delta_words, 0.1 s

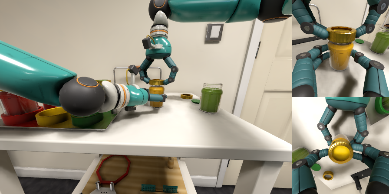R 40 40 355, -2 100 -5, -86 1 52, 50, tips 0 -34 133, 12 33 132, -12 34 131. L 36 82 352, 65 16 75, 76 1 -65, 51, tips 0 34 145, 12 -34 146, -12 -34 146. Base. Camera 927, 0 25 97, 100 0 0

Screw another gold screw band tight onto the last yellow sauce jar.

R right 1 down 3 away 2 tipnear 1 cw 30 close 15t500511498i500493499m500491499 L left 1 away 1 tipaway 0 close 15t500457480i500536487m500537487 B500500500
